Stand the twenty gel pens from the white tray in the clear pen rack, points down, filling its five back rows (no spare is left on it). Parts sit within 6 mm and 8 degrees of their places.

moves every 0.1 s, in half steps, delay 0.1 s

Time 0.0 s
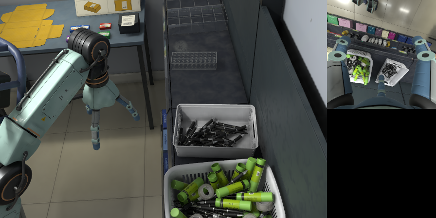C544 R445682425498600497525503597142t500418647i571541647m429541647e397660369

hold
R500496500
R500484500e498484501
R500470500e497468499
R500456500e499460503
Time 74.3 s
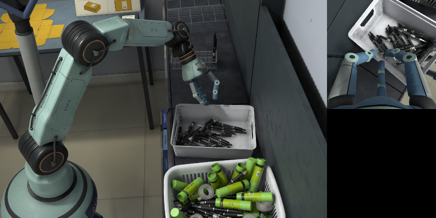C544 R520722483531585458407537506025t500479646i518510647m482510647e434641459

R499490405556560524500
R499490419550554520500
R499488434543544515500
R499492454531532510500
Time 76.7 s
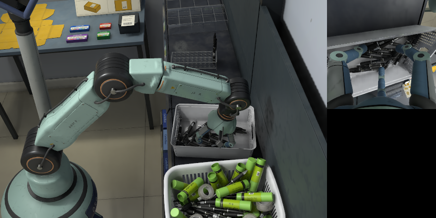C544 R521740457475595521428468562074t500455646i539523647m461522647e454653438

R500516500
R500512500
R500510500
R500508500
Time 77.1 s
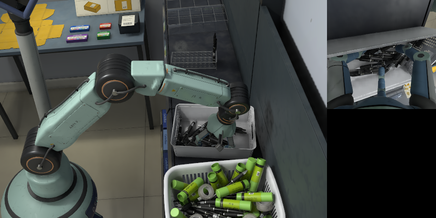C544 R521743457476595521428468562074t500455646i539523647m461522647e455654438

R500506500
R500502502
R499500506
R496500514
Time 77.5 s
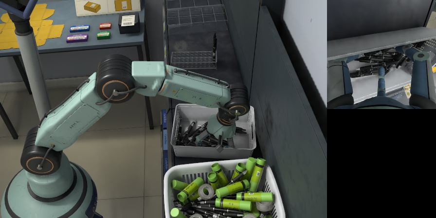C544 R521743458476595521428468562074t500455646i539523647m461522647e455654438

R493500523
R493500529
R494498532
R497494524
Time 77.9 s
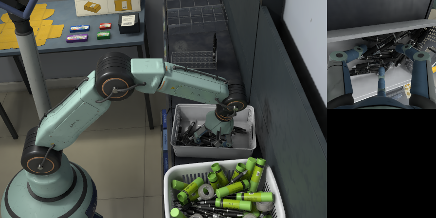C544 R520743464475595521428468562074t500454646i539523647m461522647e454653441

R498488514
R500484504t500501500
R500484500
R498490500
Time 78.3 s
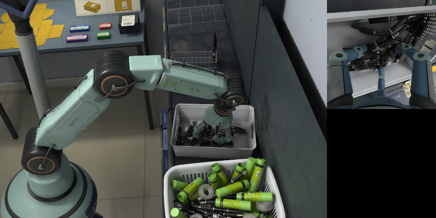C544 R519740465476595521428468562073t500455646i539523647m461522647e454652441

hold
R500500500
hold
Rt500506500i495497500m505497500
R500496500t500512500i490494500m511494500
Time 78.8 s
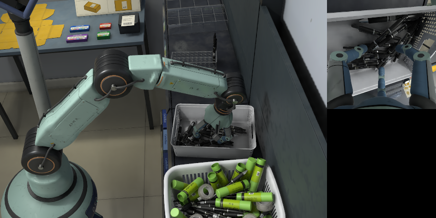C544 R519740465476595521428468562072t500456646i538522647m462522647e453652441

R500490500t500512500i489493500m511494500
R500478500t500512500i489493500m511494500
R498464502t500512500i489493499m511493499
R487448509494498495500t500502500i497498499m503498499
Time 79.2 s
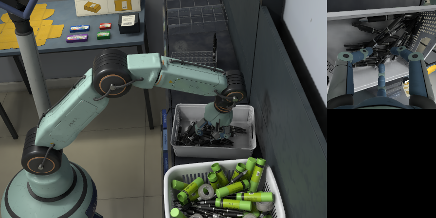C544 R519735465475595521428468562042t500471647i525514647m475515647e452651441

R470440517491494491500t500505498i493496497m507495497
R447440528485490486500t500501500i499499500m501499500
R430448536480488480500t500506499i495497499m505497499
R423460538481486476500t500507499i492496498m508496498
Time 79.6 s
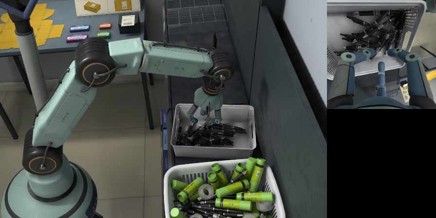C544 R509723471485598509422482560032t500475646i521512646m479512646e437639444

R426474532485484476500t500503501i498499501m502499501
R443484522490486481500t500501500i499500500m501500500
R464490514495490487500t500497501i503502502m497502502
Rt500499500
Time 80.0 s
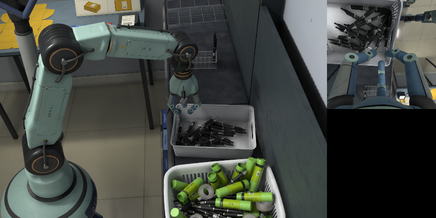C544 R497719476500600500415499553025t500479646i518510646m482510646e421631444

R496498502
R500500500500500500500
hold
hold
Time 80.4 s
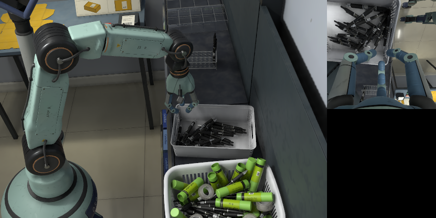C544 R496719476500600500415500552028t500478646i519511647m481511646e420631444

R511510493502510498500t500503500i498498500m502499500
R522522482502522496500t500502499i496498498m504498498
R538536468505540492500t500502500i498499500m502499500
R551550455509556489500t500502500i496498499m504498499
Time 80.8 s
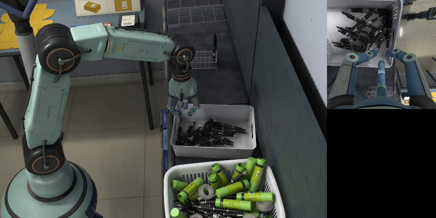C544 R501723472503600502425501566022t500480646i517510646m484510646e422631443

R556558450511562487500t500501501i500500501m500500501
R554560452510560487500t500502500i497498499m503498499
R542558462507548489500t500500501i501501501m499500501
R529556473505532492500
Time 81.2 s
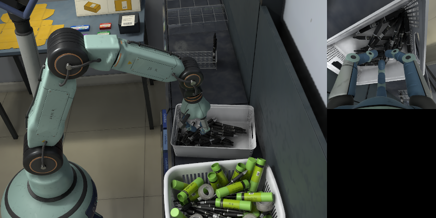C544 R512736462513599506459500591019t500482646i515509646m485509646e429634441

R516546486502516496500m498501501
R504534496
R500522500500502498500
R498512500
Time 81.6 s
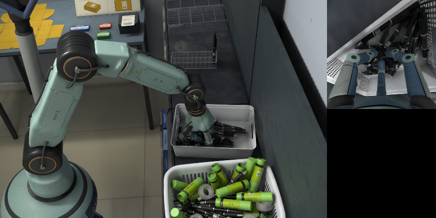C544 R515744460516599506466500594021t500482647i516510647m483509647e433636441

Rt500499500
hold
Rt500498500
Ri501499500
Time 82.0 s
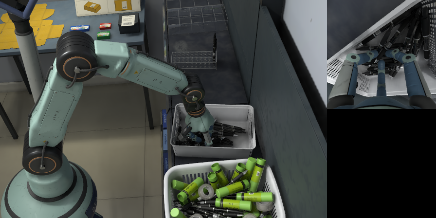C544 R514744460516599505466500594021t500482646i516510647m483510647e433636441

Rt500503501i496497500m504498500
Rt500503501m505497500
Rt500503501
Rt500498500i495496499m501500499
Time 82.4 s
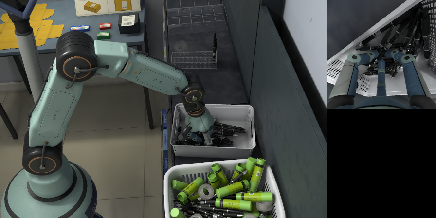C544 R514744460516599505466500594017t500483647i514510647m486508647e433636441

Rt500498500i495495499m500500499
Ri495495499
Ri495496499
Ri495495499
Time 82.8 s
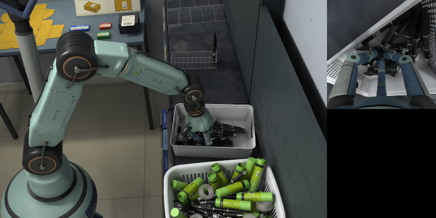C544 R514744460516599505466500594015t500482646i509508647m486508646e433636441

hold
Ri496495499
Rt500502499i498496498m502499499
Rt500505498i495494496m506496497
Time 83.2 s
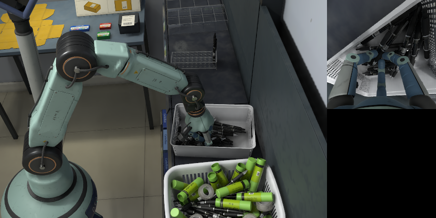C544 R514744460516599505466500594012t500481646i505506647m486508646e433636441

Rt500508497i492492494m509494495
Rm508495496
hold
hold
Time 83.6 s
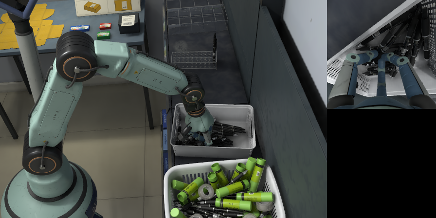C544 R514744460516599505466500594008t500482646i503506646m491506644e433636441

hold
hold
hold
hold
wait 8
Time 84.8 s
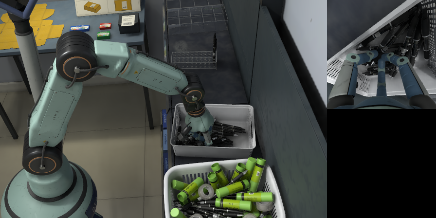C544 R514744460516599505466500594008t500482646i503506645m491506644e433636441

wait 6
Ri495492495m505497497
hold
hold
hold
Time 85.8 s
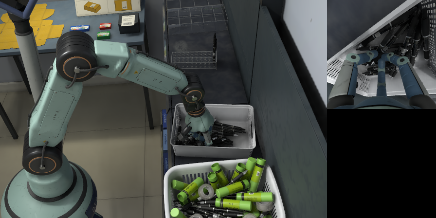C544 R514744460516599505466500594008t500482646i503506645m491506644e433636441

hold
Rm504497497
hold
hold
Rm504497498
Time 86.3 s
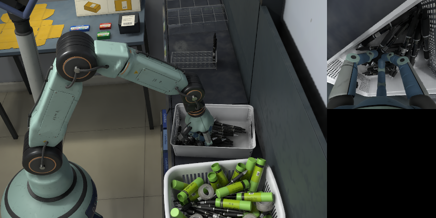C544 R514744460516599505466500594007t500482646i503506645m491505644e433636441

hold
Ri496493496
hold
hold
hold
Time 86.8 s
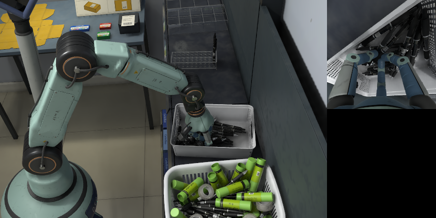C544 R514744460516599505466500594007t500482646i503506645m491505644e433636441

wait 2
Rm504497498
R500502500
R502498502
R506490503m503498498
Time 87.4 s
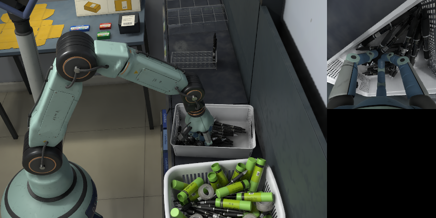C544 R514743460516599505466500594006t500483646i503506644m490504644e432636441

R511482505500498502500t500504498i499495498m501500499
R515466506499498506500i498495498m502500499
R515452506497500512500
R512438503494500515500t500503499i497496498m502500500
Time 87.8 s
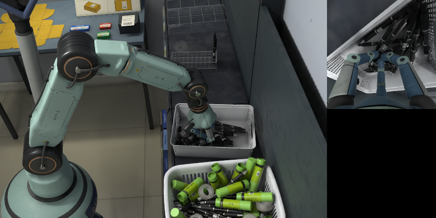C544 R517738461513599505465500594005t500484645i504504644m490504644e434637442

R508430503492500517500i496496498
R504442502494500515500i495496497m503499499
R502464500497500512500i496496498
R500482500497500506500t500503499i495497497m505498498
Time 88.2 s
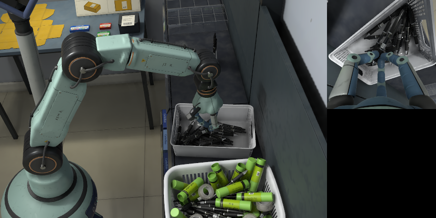C544 R518725462501600501465500594002t500486645i503502644m490504644e436639443

Rt500503499i494497497m506498498
Rt500501502i500501502m500501502
Rm501501503
Rt500501502i500501502
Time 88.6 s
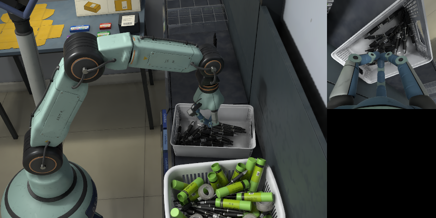C544 R518723462500600500465500594002t500487646i504502645m490504645e436639443

R500500500500502500500t500496501i508505501m496504501
R500500502500510500500t500490500i515509500m491506499
R498498504500520500500t500491500i514508500
R497498506500540500500
